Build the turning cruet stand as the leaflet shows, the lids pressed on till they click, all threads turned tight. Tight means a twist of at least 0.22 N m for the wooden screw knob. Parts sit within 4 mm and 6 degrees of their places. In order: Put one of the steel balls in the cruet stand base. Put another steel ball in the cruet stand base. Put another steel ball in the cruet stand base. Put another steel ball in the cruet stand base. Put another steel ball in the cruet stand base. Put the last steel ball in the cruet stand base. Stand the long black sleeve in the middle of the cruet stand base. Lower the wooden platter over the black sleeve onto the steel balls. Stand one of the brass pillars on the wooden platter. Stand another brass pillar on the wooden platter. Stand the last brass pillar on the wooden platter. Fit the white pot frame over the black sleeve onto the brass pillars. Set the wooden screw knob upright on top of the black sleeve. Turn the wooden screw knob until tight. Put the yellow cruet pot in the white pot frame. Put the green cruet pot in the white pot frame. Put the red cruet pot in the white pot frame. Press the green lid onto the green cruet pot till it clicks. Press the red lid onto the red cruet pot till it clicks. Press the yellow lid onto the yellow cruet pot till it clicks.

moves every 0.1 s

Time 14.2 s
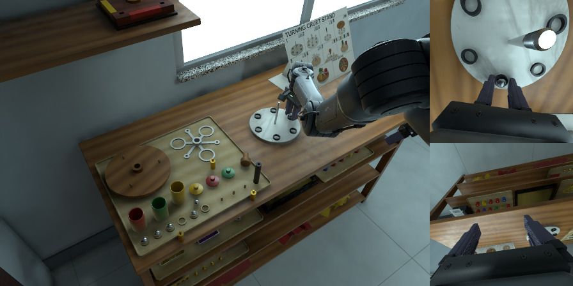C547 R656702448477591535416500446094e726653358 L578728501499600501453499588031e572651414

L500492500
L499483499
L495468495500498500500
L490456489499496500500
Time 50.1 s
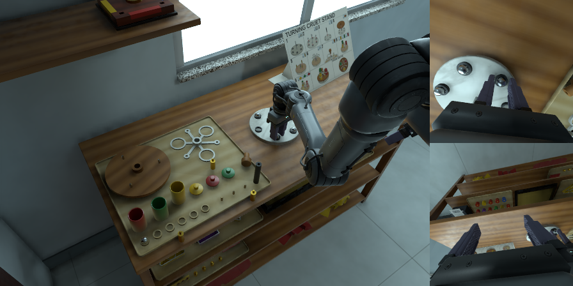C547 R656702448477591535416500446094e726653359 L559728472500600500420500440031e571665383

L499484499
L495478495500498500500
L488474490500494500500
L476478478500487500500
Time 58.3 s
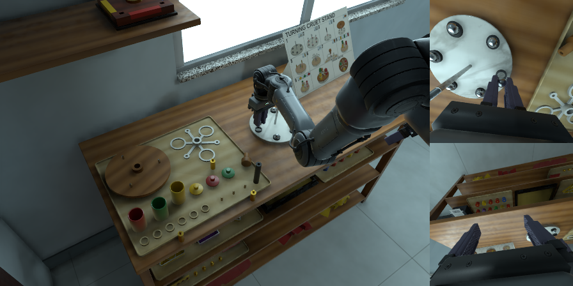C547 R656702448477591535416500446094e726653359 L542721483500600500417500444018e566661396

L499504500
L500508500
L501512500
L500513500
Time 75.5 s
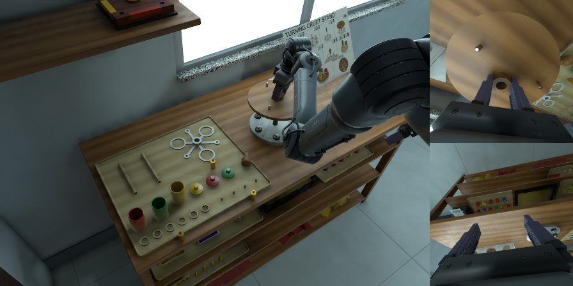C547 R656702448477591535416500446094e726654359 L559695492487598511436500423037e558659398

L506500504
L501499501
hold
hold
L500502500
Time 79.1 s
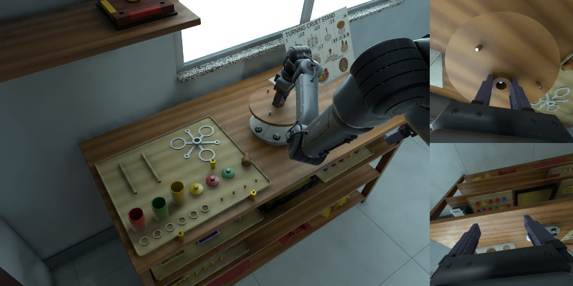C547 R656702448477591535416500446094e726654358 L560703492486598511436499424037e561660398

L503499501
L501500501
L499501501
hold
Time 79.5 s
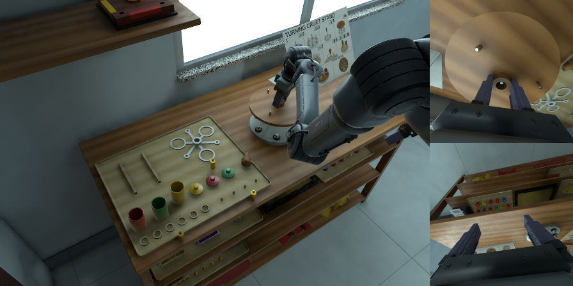C547 R656702448477591535416500446094e726654358 L560703492486598511436499424037e561660398

hold
hold
L500500500
L499502500
L499504500500499500500
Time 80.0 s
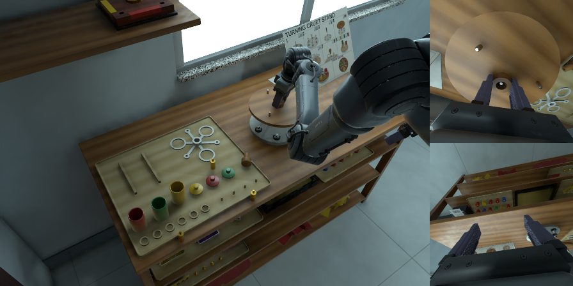C547 R656702448477591535416500446094e726654358 L560704492486598511436499423037e562660398

L500504500
L500504501
L500504501
L500504500
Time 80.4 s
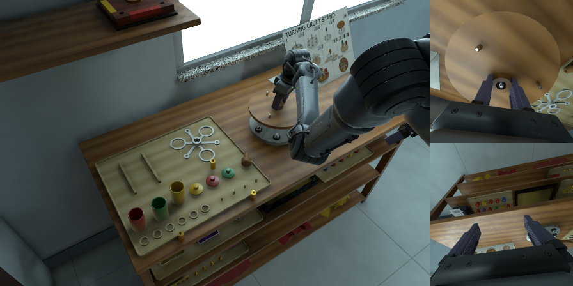C547 R656702448477591535416500446094e726654358 L560707492486598511436499423037e562660398

hold
L500500500
hold
hold
L500504500
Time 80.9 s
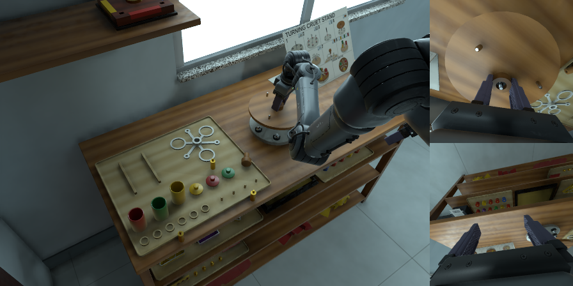C547 R656702448477591535416500446094e726654358 L560707492486598511436499423037e563660398

L500510500
L500517500
L499521500
L500520500
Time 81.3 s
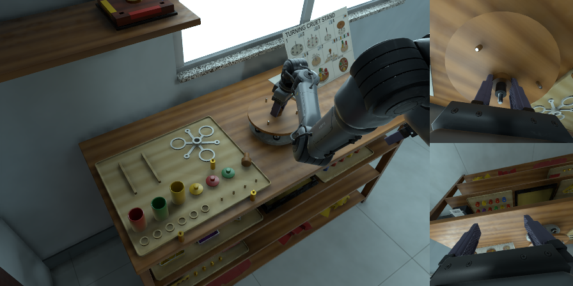C547 R656702448477591535416500446094e726654358 L560716492486598510436499423037e565660397

L501517501
L500512501
L499508500
hold
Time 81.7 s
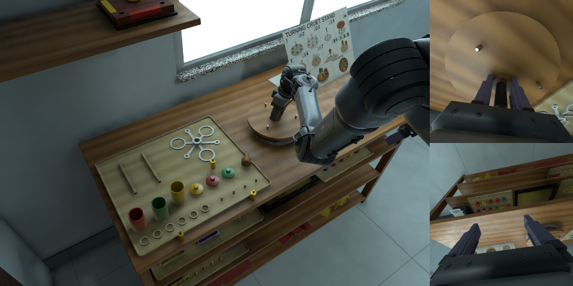C547 R656702448477591535416500446094e726654358 L560721492486598510436499423037e567661397

L500500500
hold
hold
L500500501500500500514
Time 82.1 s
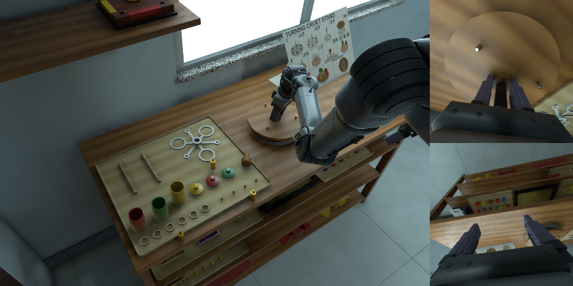C547 R656702448477591535416500446094e726654358 L560721492486598511436499423037e567661397

hold
hold
hold
L500499499
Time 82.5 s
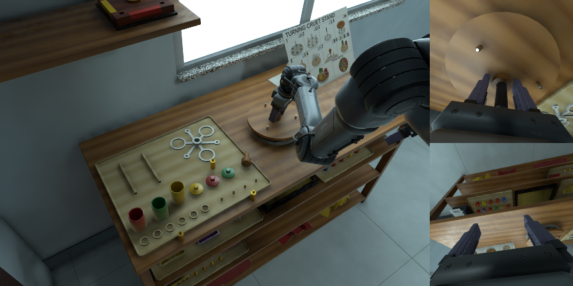C547 R656702448477591535416500446094e726654358 L560721493486598511436499423051e567661397

L500493499
L500485500
L499474500
L499463500
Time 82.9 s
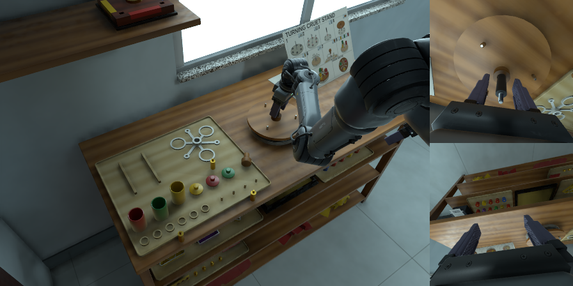C547 R656702448477591535416500446094e726654358 L560712492486598511436499423051e565661397

L499458500
L498460499
L491471492500499500500
L481484483500498500500
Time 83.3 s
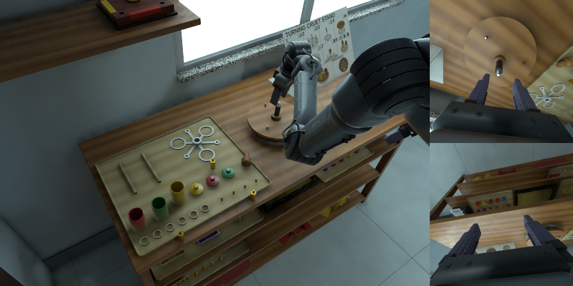C547 R656702448477591535416500446094e726654358 L557697490486598511437500422051e559660397

L471496474499496500500
L463504468500495500488
L457508463500495500500
L455509460500494500483
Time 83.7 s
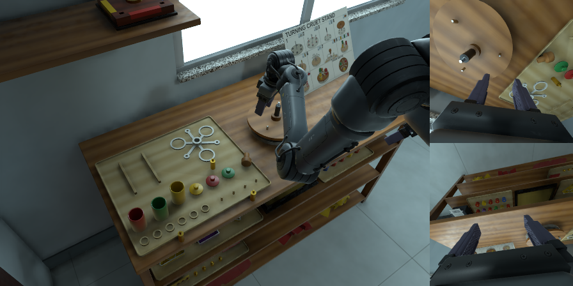C547 R656702448477591535416500446094e726654358 L540699475485598510443500418051e553663385

L454510460500494500500
L455512461500495500500
L456514462499495500500
L456516462499494500500
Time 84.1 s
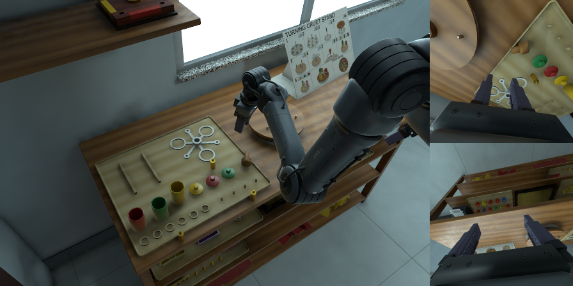C547 R656702448477591535416500446094e726654358 L520704457485599508450500413034e554666370

L456518463500494500500
L458520463500494500500
L462520467500495501500
L467518472500496501500
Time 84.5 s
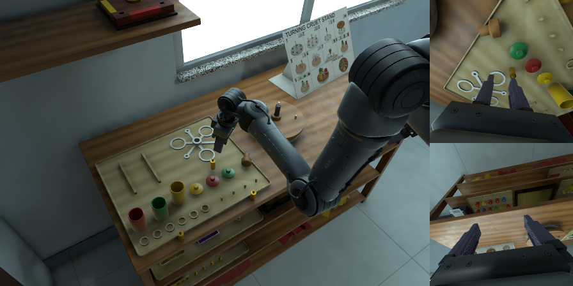C547 R656702448477591535416500446094e726654358 L502713441485599508457500410034e561667365

L477513481
L487508489500498500500
L494503495
hold
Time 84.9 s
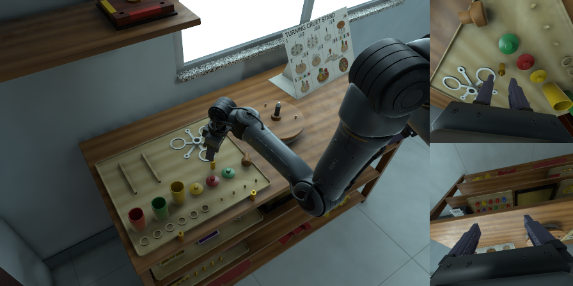C547 R656702448477591535416500446094e726654358 L496716436485599507460501409034e563667365

hold
hold
hold
L500506500
L501514500
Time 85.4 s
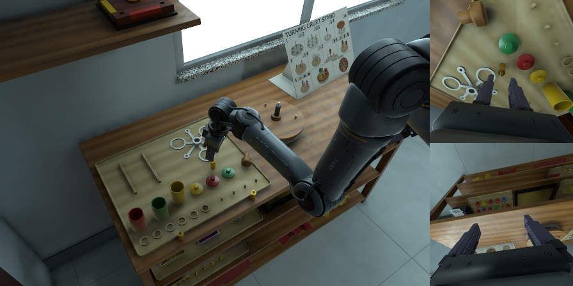C547 R656702448477591535416500446094e726654358 L496717437484598507460500409034e563667365

L502521501
L501524501500501501500
L500520500
L500515499500500500466
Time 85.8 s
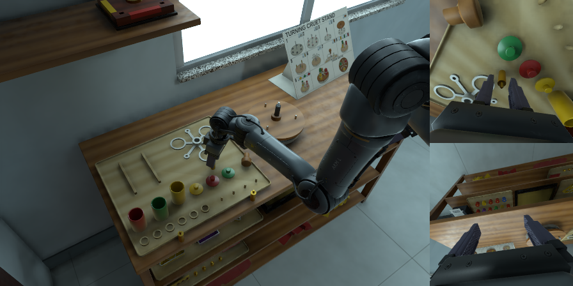C547 R656702448477591535416500446094e726654358 L497726437484598507459500409034e566668367

L500508500
hold
hold
hold
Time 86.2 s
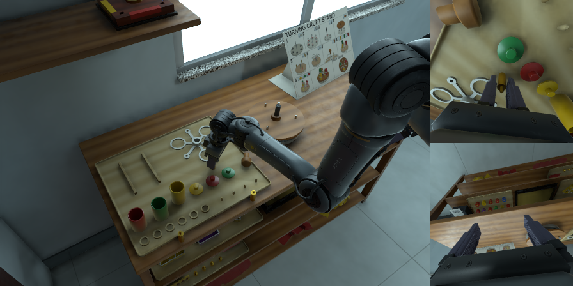C547 R656702448477591535416500446094e726654358 L497728437484598507459500409017e567668368

hold
L500499500
L500493500
L500486501
